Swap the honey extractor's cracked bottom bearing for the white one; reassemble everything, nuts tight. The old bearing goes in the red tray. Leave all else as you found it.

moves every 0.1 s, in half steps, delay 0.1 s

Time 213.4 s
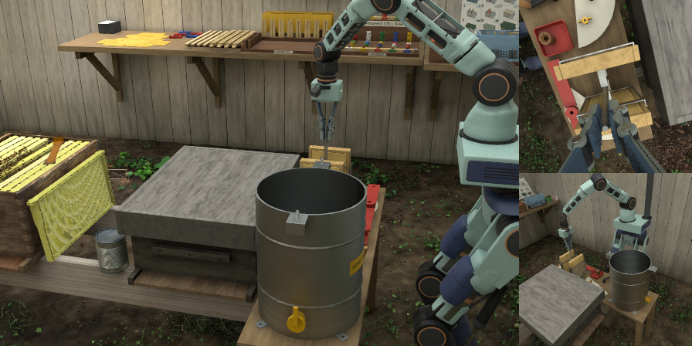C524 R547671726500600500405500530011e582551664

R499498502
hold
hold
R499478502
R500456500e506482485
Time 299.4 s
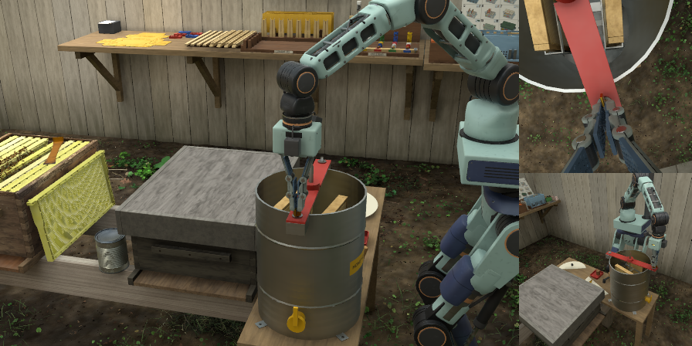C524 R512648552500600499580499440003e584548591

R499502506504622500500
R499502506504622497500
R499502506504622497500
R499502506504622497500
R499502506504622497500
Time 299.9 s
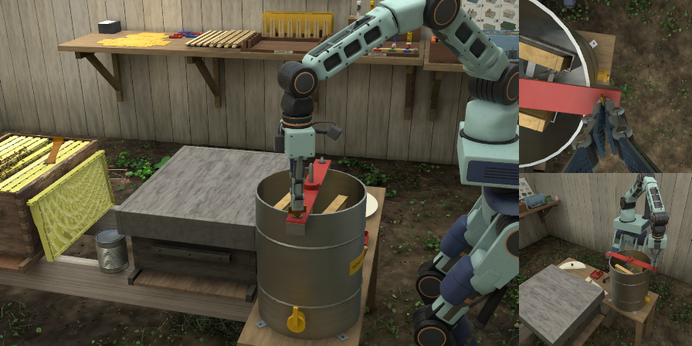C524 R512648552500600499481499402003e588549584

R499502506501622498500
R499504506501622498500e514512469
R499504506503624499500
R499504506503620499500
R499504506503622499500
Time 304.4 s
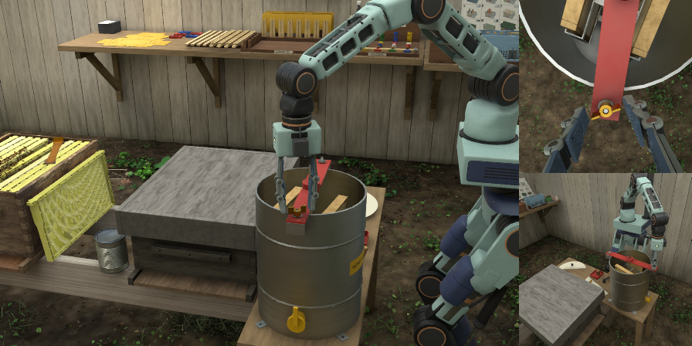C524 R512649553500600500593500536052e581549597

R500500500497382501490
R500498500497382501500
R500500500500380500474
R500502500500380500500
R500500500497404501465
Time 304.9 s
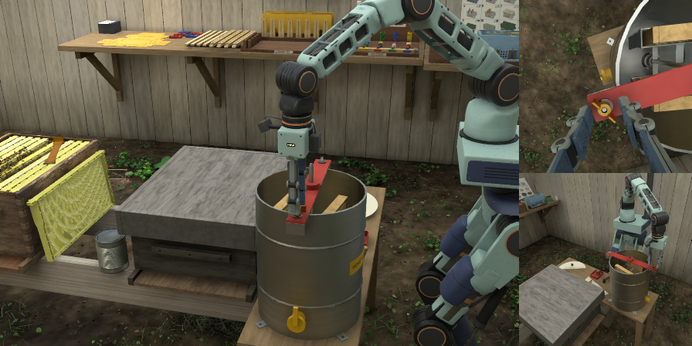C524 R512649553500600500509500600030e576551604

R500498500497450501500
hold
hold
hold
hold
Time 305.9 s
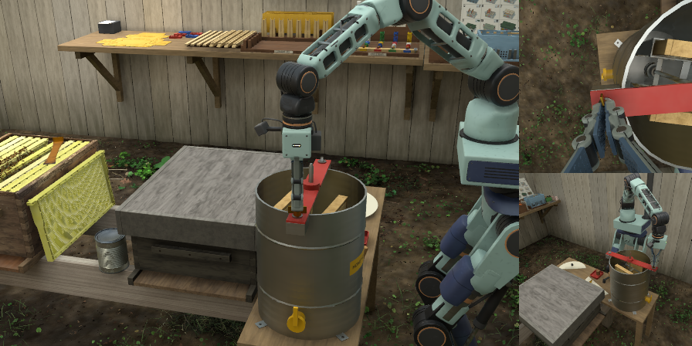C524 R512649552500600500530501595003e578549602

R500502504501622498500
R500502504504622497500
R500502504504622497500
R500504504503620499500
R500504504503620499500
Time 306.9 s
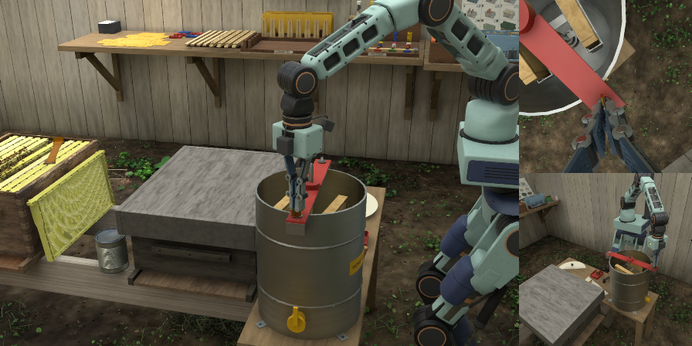C524 R512649552500600499556499417003e586549588

R499504506504622497500
R499504506504620497500e514512464
R499504506504622497500
R499504506503622499500
R499504506503620499500
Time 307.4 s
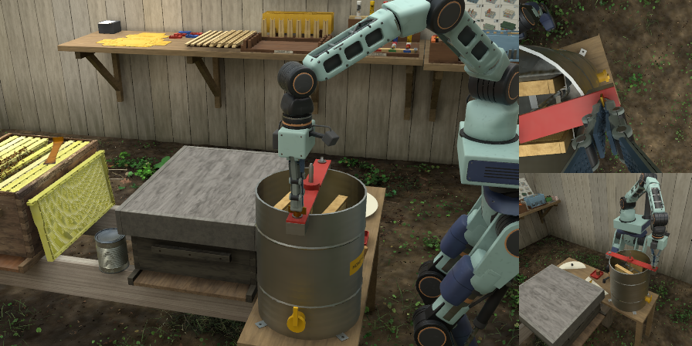C524 R512649552500600499440499420003e589550581

R499504506503622499500
R498504508503620499500
R498504508503620499500
R498504508503620499500
R498504508503622499500
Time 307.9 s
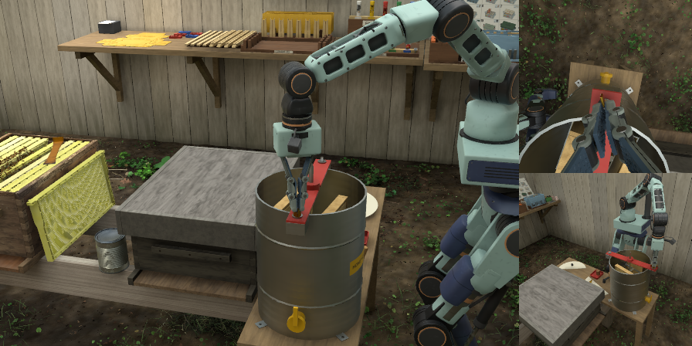C524 R512649552500600499400500507003e592553575

R498504508504624500500e512522468
R498504508504612500500e511524470
R498504508504588500500
R498504508503572499500
R497504510504562497500
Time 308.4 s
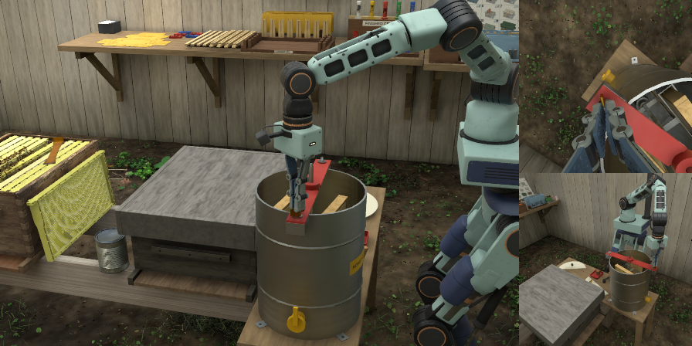C524 R512649552499600498450501586003e595557569

R497504510504548497500
hold
R497504510503510499500
hold
hold
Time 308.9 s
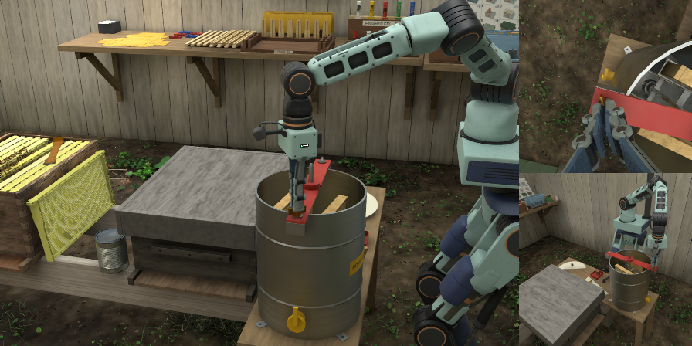C524 R512649552500600499474501597003e595558568

R496506512503516499500e507534470
R496506512503528499500e516566443
R497504510504522500500e513558453
hold
hold
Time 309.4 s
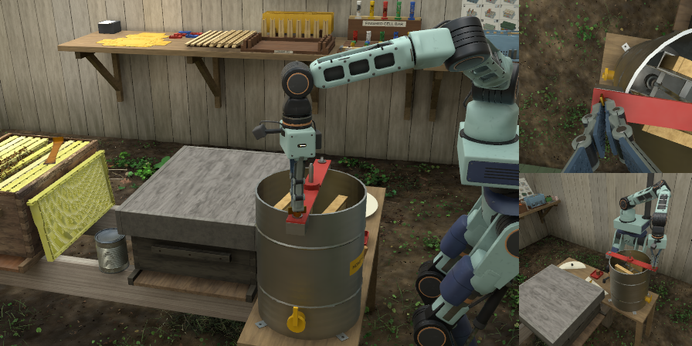C524 R512649551500600499485501599003e598567560

hold
R496504512503504499536
hold
hold
hold
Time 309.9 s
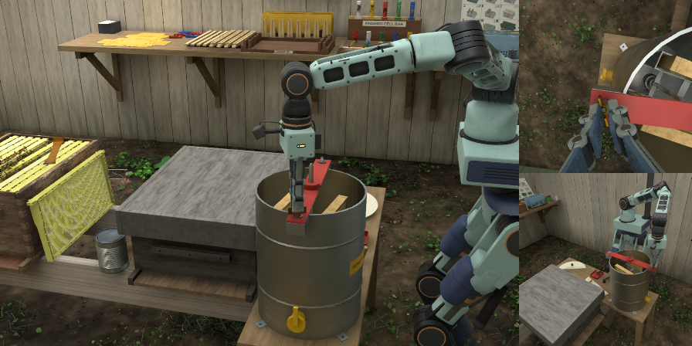C524 R512649553500600499486501599021e597567560

hold
R500502496
R501500498500474500510
R500500500500426500500
R500500500500392500500e498482513
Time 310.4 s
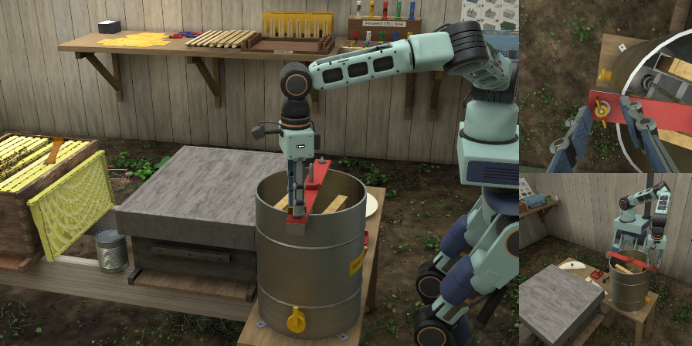C524 R512649553501600500472500596045e597566561

R500498500498382499500
R501500498498382499500
R498498499497382501500e496480516
R500500500499380502500
R500500500500380500500
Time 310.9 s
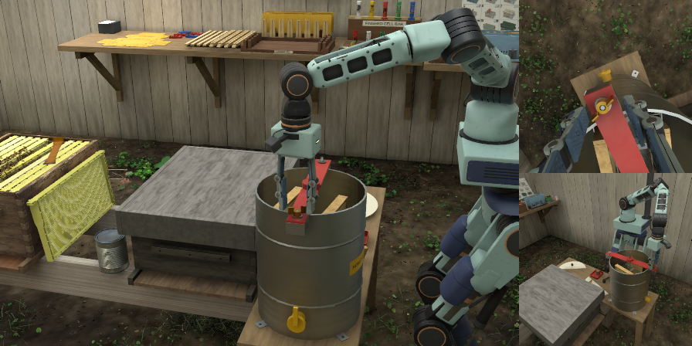C524 R512649553500600500402500518052e596560566

R500500500500380500500
R500500500498382499500e492484520
R501500498498380499490
R500500500500380500500
R500500500500382500473
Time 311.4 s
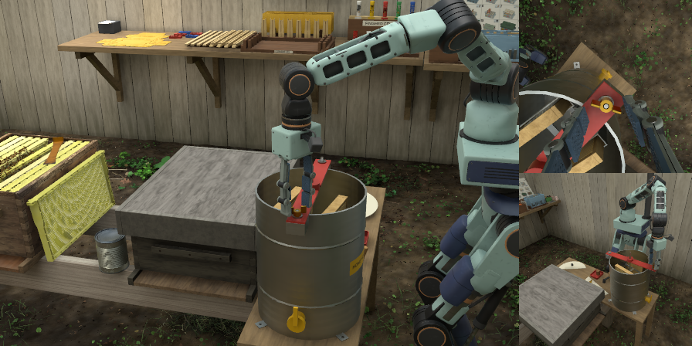C524 R512649553500600500441500419047e593556572

R500500500498380499500e489486521
R501500498498406499468
R502500501500456500500
hold
hold
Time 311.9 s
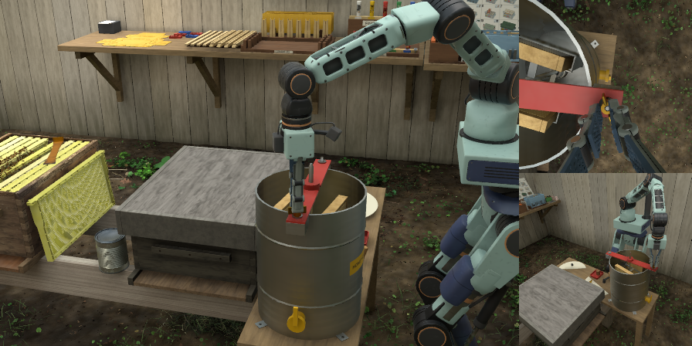C524 R512649552500600499514499401004e592553575

hold
hold
R498500508503510499500
R498500508503524499500
R498500508501528498500
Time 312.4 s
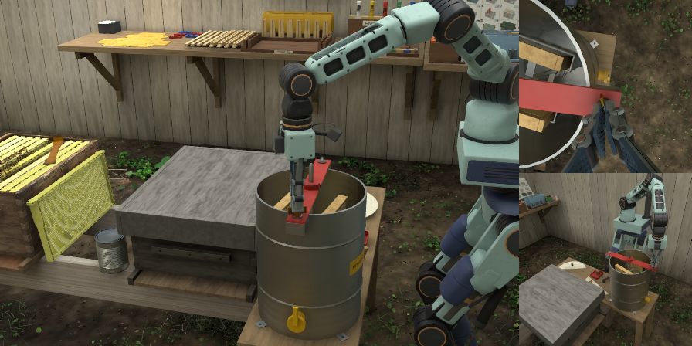C524 R512649552500600499509500400003e592553575

hold
hold
R498500508503508499528
hold
hold
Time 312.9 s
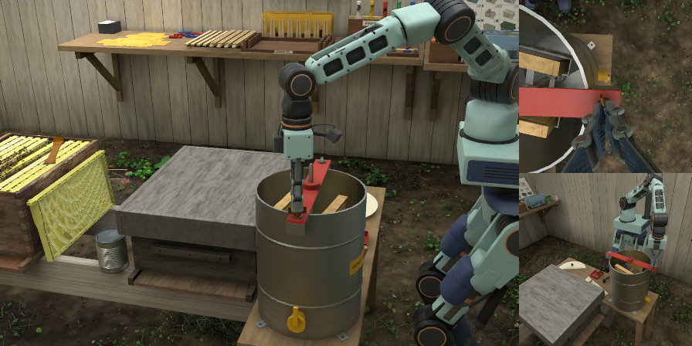C524 R512649552500600500503500400011e592554575

R500502500
R501502498500502500500
R501500498
hold
hold
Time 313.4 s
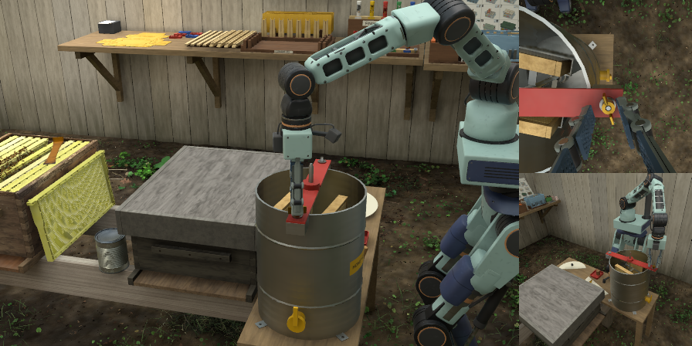C524 R512649553500600500501500400034e592554575

hold
R500476500
R501450503
R502426514
R504418527
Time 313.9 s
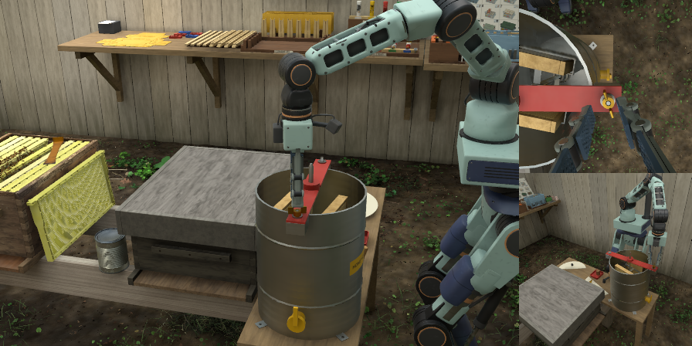C524 R512640554500600500501500400034e594550577

R509436552
R515466575500502500500e522460527
R518484592
R520490600501504498500
R520494605501506498500
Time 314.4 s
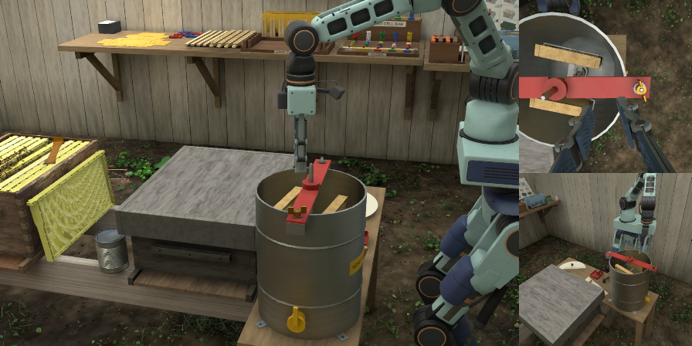C524 R516630574500600499499499400034e600538586

R522496606
R522498601500504500500e516472535
R521500603502506501497
R520502605503506499497
R520502605501504498500
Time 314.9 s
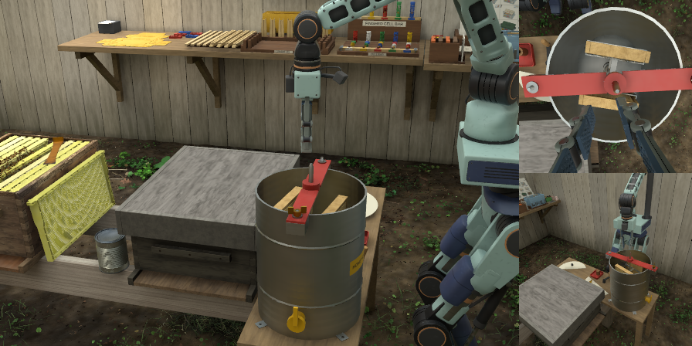C524 R521630603500600500494499400031e603530597

R521506603501506498500
R521510603
R520514600502504501500e493494526
R519516602502506501500e490498524
R521520603501506498500e485502528
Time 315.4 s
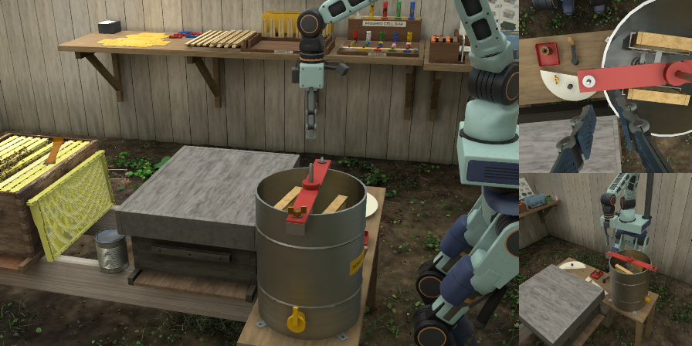C524 R527633632500600500489500401031e602527606

R522524601501506498500e481504533
R520532598500506500500e476508530
R520542593502506501500
R516560582502506501500
R516576569500504500500
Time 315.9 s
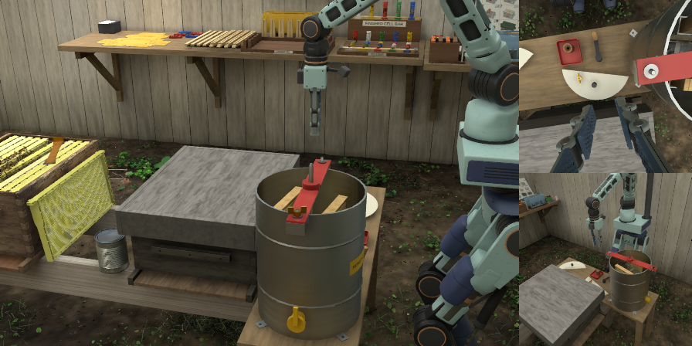C524 R532644657500600499484499401031e594531615

R513588554500504500500
R510596541502506501500
R509602531502506501500
R506602528502506501497e444552521
R505602525500506500500
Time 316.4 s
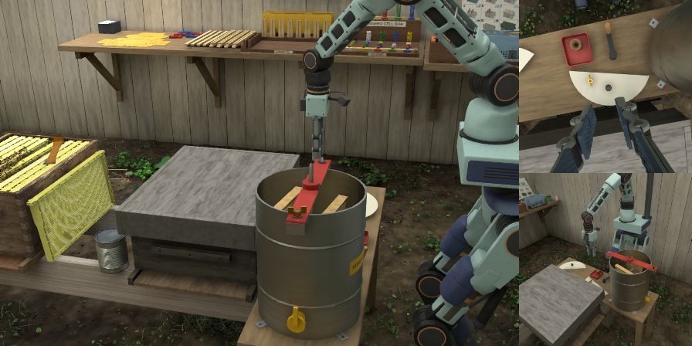C524 R534670669500600500479500402029e579542623

R506600523500506500500
R507600526
R507602526502504501500
R507602526501504503500e461566541
R507602526e465570543
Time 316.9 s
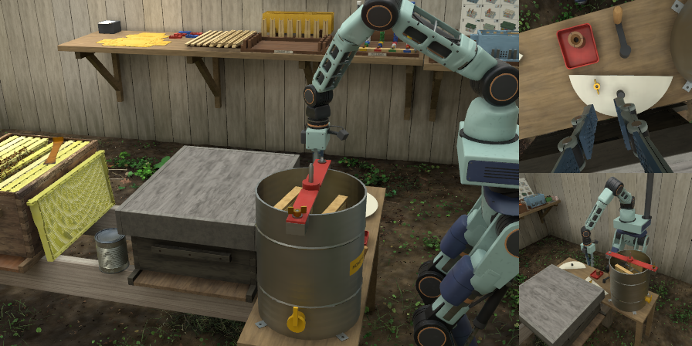C524 R535698676501600500475500403028e567560633

R508598524500502500500e471570548
R504590522e476568546
R504572518e484554535
R503548513501500503500e492536525
R501522507
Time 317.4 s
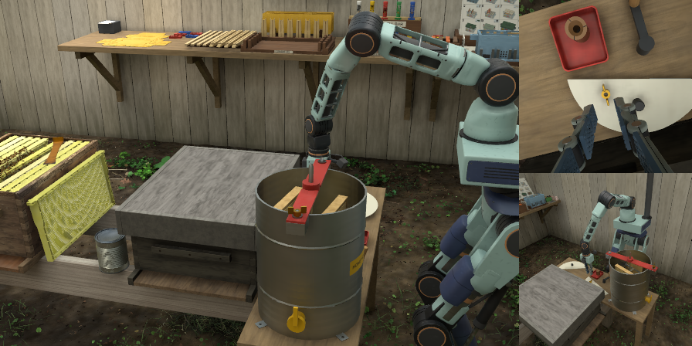C524 R536720682501600500474500403028e561576643

R501506503
hold
hold
R497524496
R496550494
R498566495
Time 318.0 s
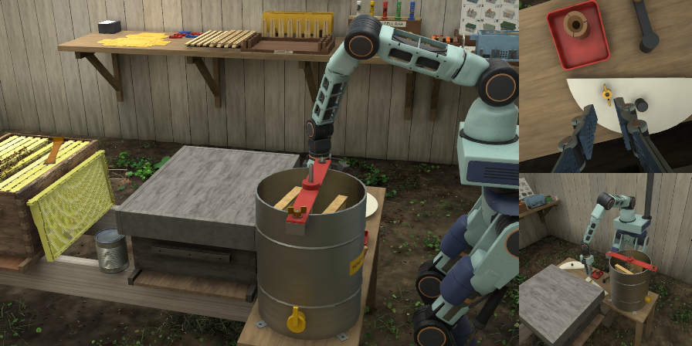C524 R536724681500600500474500403028e560581645

R498566499
R498554499
R500534500
R500516500
hold
